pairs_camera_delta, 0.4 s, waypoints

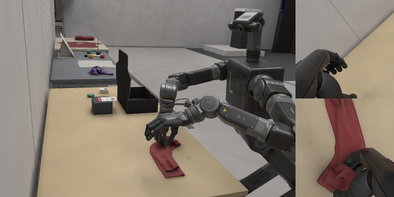R 100 180 1250, 27 69 67, -54 69 -49, 50, tips 15 14 124, 21 79 125, 4 79 125, -12 80 122, -28 81 110. L 36 148 987, -45 86 25, 89 41 18, 60, tips 15 -9 124, 21 -85 126, 4 -84 125, -12 -85 121, -27 -86 110. Base. Camera 594, 5 -95 -31

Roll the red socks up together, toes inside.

R: position x=-7 y=-24 z=-15 rotation rx=-0.4 ry=-0.1 rz=+0.1 grip=+1 thumb thumb_x=+0 thumb_y=+0 thumb_z=+0 index index_x=+0 index_y=+1 index_z=-1 middle middle_x=+0 middle_y=+0 middle_z=+0 ring ring_x=+0 ring_y=+0 ring_z=+0 little little_x=+0 little_y=-1 little_z=+0 | L: position x=+0 y=+0 z=+0 grip=-1 thumb thumb_x=+0 thumb_y=+1 thumb_z=+0 index index_x=+0 index_y=+0 index_z=+0 little little_x=+0 little_y=+0 little_z=+0 | base forward=+0 left=+0 turn_left=+0.0
